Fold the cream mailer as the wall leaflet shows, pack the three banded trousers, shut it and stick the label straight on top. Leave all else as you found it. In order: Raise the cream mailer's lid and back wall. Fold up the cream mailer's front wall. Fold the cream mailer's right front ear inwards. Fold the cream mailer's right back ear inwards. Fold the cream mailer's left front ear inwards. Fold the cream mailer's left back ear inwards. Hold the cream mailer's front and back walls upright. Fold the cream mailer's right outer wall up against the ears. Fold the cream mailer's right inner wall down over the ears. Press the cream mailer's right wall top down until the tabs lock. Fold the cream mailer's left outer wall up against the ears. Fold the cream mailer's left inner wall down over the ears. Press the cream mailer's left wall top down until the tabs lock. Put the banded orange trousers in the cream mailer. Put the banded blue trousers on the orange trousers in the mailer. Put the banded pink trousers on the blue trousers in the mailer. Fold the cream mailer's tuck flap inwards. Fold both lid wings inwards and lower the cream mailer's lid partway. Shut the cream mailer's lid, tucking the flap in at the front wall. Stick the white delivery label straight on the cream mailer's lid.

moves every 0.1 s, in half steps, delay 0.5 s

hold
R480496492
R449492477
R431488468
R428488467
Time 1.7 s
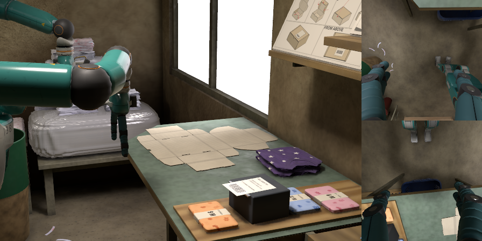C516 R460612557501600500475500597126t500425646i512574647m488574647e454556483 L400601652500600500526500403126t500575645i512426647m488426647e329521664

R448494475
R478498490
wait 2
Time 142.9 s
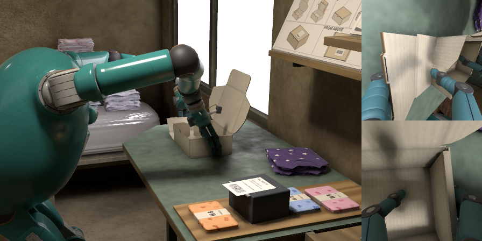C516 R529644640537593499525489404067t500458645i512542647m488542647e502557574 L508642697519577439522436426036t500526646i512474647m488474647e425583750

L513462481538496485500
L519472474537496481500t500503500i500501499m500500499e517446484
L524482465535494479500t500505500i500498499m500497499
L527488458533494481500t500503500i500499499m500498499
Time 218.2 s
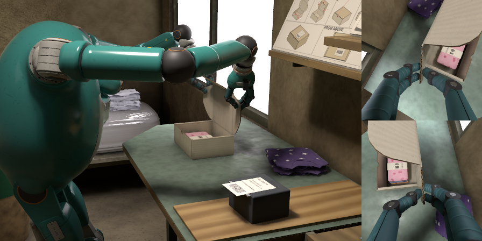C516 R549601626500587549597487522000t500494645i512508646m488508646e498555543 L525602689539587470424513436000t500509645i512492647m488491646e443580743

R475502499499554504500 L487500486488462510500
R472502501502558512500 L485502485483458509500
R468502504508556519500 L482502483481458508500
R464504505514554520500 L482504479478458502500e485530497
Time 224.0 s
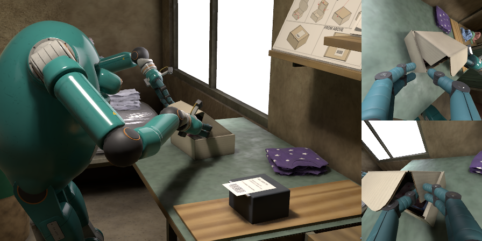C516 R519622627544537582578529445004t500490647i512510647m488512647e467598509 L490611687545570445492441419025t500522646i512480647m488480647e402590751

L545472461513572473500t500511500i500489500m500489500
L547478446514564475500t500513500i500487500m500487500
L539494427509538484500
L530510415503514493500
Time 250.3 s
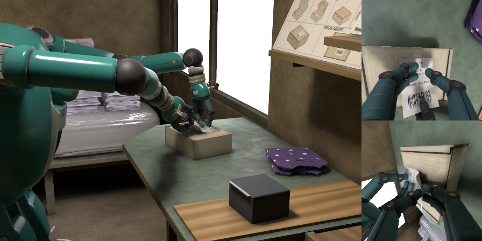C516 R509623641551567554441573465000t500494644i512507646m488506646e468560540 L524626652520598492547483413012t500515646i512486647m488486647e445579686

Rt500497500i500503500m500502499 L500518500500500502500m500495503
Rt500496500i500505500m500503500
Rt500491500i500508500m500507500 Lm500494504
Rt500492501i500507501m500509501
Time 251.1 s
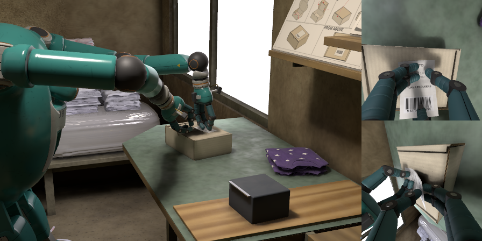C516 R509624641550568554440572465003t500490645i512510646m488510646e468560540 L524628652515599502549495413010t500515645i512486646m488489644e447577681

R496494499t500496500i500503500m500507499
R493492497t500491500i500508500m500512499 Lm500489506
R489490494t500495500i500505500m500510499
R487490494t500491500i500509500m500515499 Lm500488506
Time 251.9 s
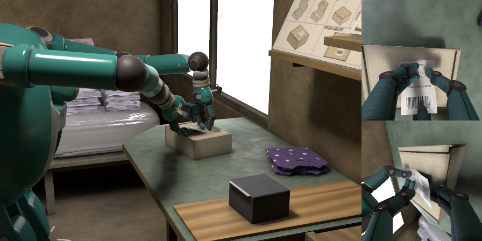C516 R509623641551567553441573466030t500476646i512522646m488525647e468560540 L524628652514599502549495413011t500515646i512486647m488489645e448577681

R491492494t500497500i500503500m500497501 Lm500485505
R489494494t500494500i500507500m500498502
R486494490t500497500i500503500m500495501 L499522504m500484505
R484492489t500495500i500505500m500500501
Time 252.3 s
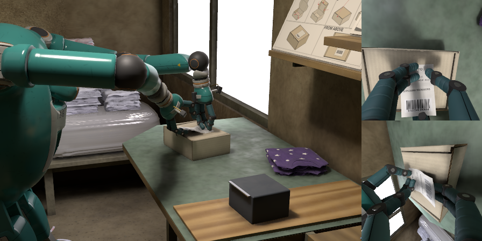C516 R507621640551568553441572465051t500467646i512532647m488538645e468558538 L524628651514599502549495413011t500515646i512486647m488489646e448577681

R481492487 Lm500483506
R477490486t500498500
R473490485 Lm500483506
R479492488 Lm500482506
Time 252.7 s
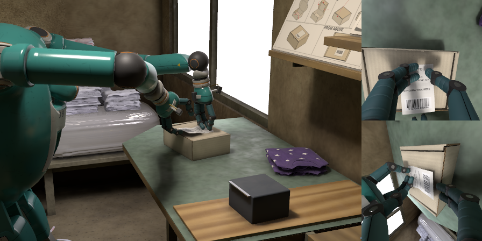C516 R503619638550568553440572465063t500461646i512538647m488542646e468557536 L524628651515599502549495413011t500515646i512486646m488488646e448577681

hold
Lm500481506
hold
hold
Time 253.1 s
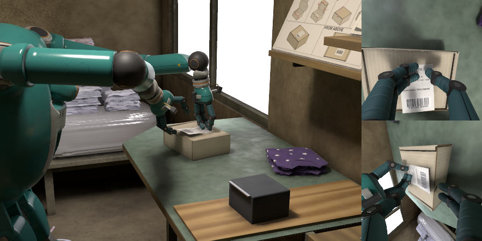C516 R498617635550568553440572465067t500457646i512542647m488542647e468556532 L524628651515599502549495413011t500515646i512486646m488488646e448577681

Lm500480506
R502502502
R505502503
Lm500479505
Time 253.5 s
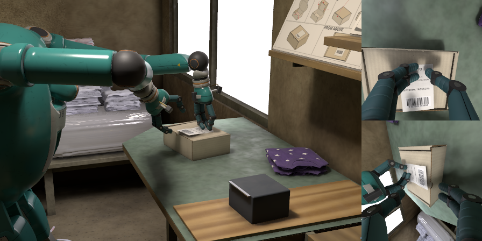C516 R496616634550568553440572465068t500457646i512542647m488542647e468555531 L524628651515599502549495413012t500515646i512486646m488488646e448577681

R502502502
hold
Lm500479506
R503500495 L496518509500498502500t500505500i500495501m500473505
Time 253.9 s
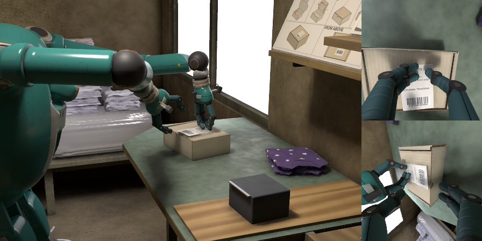C516 R496616634550568553440572465068t500457646i512542647m488542647e468555531 L524628651515599502549495413012t500515646i512486646m488488646e448577681

R507490474 L490504512502498512500t500507500i500493501m500470504
R513478449498500502500 L480492514503496518500m500468504
R517466430497500505500 L471492497502498512500i500497500m500475502
R521462421497500507500t500499500 L466498484m500496499
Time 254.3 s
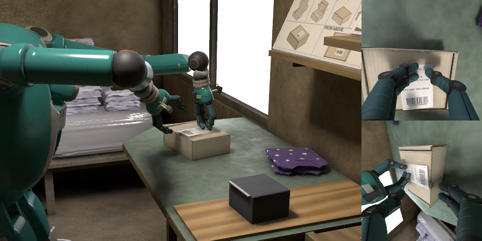C516 R496616634550568553440572465068t500457646i512542647m488542647e468556532 L524628651515599502549494413012t500515646i512486646m488487646e448577680

R530462421496500509500 L477518484m500516498
R538466423492500514500t500498500i500502500m500501500 L491530496m500521497
R552468429489500518500t500499500 L500522500m500517498
R555470436488500521500t500499500m500502500 L502516498m500517498
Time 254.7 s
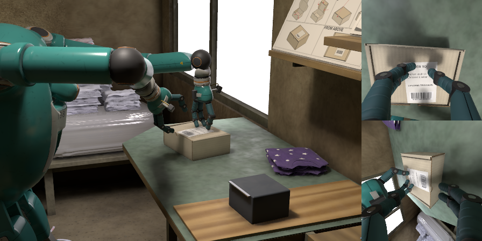C516 R499612624549569553439571464068t500457646i512542647m488542647e467550522 L520626652506600504551500414036t500522646i512479647m488458650e448575680

R553474449489500518500t500499500 L501502496m500518498
R542482463492500514500 L497488493m500519497
R521490482496498509500 L476486482t500496499i500503499m500500498
L460496471t500500499i500499500m500498500
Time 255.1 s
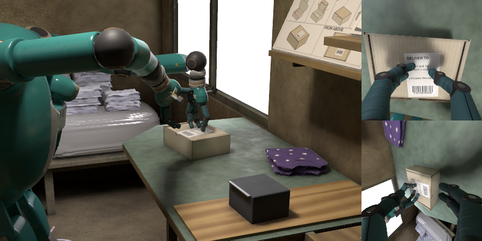C516 R507603607543576549433563461070t500456646i512543647m488542647e463537510 L517628651506600505551501414032t500522646i512479647m488466648e447577681

L470518481t500501500i500499500
L491528494t500502500
L500522498
L500510500
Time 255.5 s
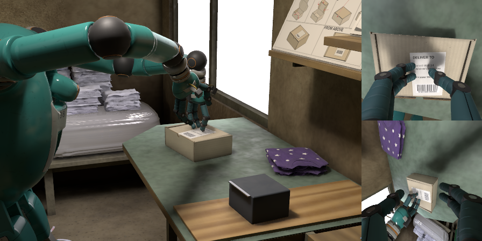C516 R515599598534583544427553457071t500455646i512543647m488544647e461534508 L514626648506600504551500414023t500521645i512480646m488481645e447577683

L500496500m500500501
L495484495t500501501
L476482482t500500501e495510505
R500500500 L460496473
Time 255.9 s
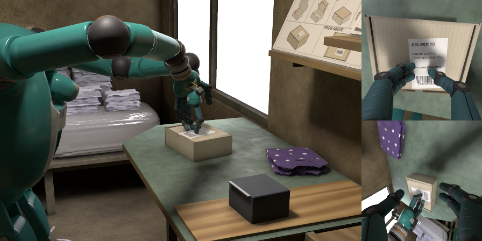C516 R515599598534583544427553457071t500455646i512543647m488544647e461534508 L511629646506600504551500414026t500522645i512479646m488479646e445580684

R500502500 L470520481
L491528496
L500522500
L500508500
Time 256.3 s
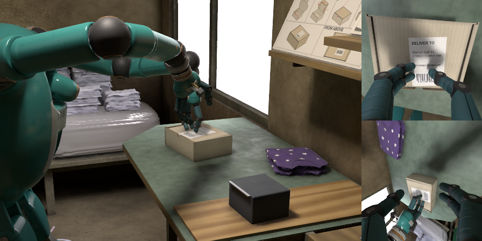C516 R515599598534583544427553457071t500455646i512543647m488544647e462534508 L509626644506600504551500414027t500523646i512479647m488479647e445580685

L498488502502500498500
L493460507503500495500t500502499i500499500m500499500e500472520
L484430521502500489500t500502500e495442548
L469420539501500485500t500504500i500496500m500496500e479430573
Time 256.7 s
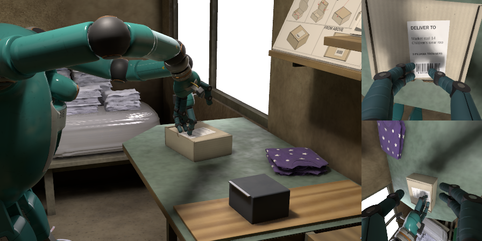C516 R515599598534583544427553457071t500455646i512543647m488544647e462534508 L505629642506600504551500414026t500522646i512479647m488479646e443583685

L455432562495502485500t500506500i500494500m500494500e453450595
L446442580490504481500t500504500m500495500
L440456593486504480500t500510500i500490500m500490500
L439468595484504481500t500504500i500496500m500496500
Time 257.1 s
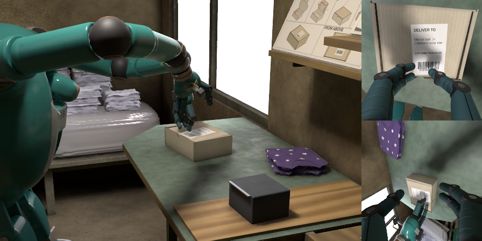C516 R515599598534583544427553457071t500455646i512543647m488544647e462534508 L503620644511599505551499414028t500523645i512479647m488478646e443577691

L441480595482506483500t500511500i500489500m500489500
L446486590483506485500t500504500i500496500m500496500
L455492576485506487500t500511500i500489500m500489500
L468498555490504490500t500509500i500490500m500490500
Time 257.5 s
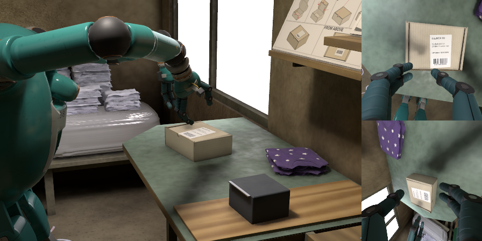C516 R515599598534583544427553457071t500455646i512543647m488544647e462534508 L492607660525597499548487413040t500529646i512472647m488472647e427569713

L483500528495502495500t500508500
hold
hold
hold
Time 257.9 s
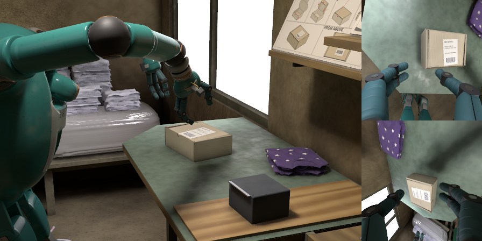C516 R515599598534583544427553457071t500455646i512543647m488544647e462534508 L480603679536592486542470414057t500538646i512464647m488464647e399562730

L500502502
hold
R498500500
hold
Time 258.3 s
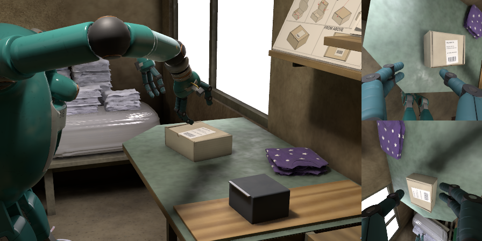C516 R515599598534583544427553457071t500455646i512543647m488544647e462534508 L478603682539591483540467414073t500546646i512455647m488455647e393560732

R498500498
hold
R500500500
hold
hold
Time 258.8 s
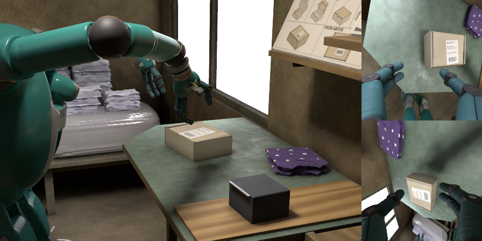C516 R515599598534583544427553457071t500455646i512543647m488544647e462534508 L478604682538591483540467414073t500546646i512455647m488455647e393560732

hold
hold
hold
hold
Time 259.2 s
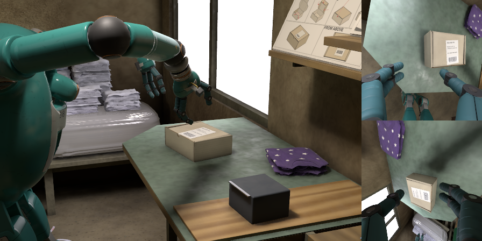C516 R515599598534583544427553457071t500455646i512543647m488544647e461534508 L478604682538591483540467414073t500546646i512455647m488455647e393560732

hold
hold
hold
hold
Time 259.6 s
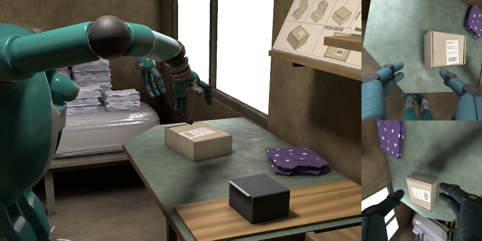C516 R515599598534583544427553457071t500455646i512543647m488544647e461534508 L478604682538591483540467414073t500546646i512455647m488455647e393560732

hold
hold
hold
hold
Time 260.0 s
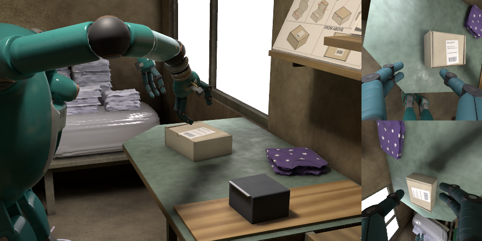C516 R515599598534583544427553457071t500455646i512543647m488544647e461534508 L478604682538591483540467414073t500546646i512455647m488455647e393560732

done
